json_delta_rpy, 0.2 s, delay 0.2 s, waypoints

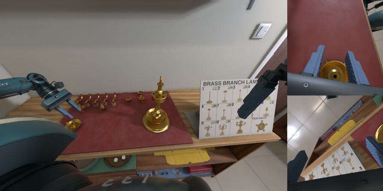R 320 -148 343, 0 0 -100, 0 100 0, 110. L 257 507 116, 10 -62 -78, -99 -16 0, 40. Base. Head 26 37. Camera 107 38 487, 72 35 -60, 44 -90 0

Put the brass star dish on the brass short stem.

{"right": {"position": {"x": 0.1, "y": 0.0, "z": 0.0}}, "left": {"position": {"x": -30.2, "y": 49.2, "z": -27.6}, "rotation": {"roll": 2.5, "pitch": 0.7, "yaw": -0.4}}, "base": {"forward": 0.2, "left": 0.0, "turn_left": 0.0}, "head": {"pan": -0.5, "tilt": -0.1}}
